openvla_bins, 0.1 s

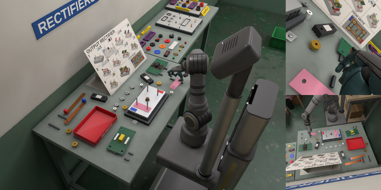R 195 -95 1503, -1 72 70, -77 -45 45, 30, tips 12 10 91, 13 69 92, 6 37 62. Base. Camera 1032, 0 -71 -71

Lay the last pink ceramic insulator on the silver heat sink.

128 128 128 128 128 128 96 128 128 128 128 128 128 128 128 128 128 128 128
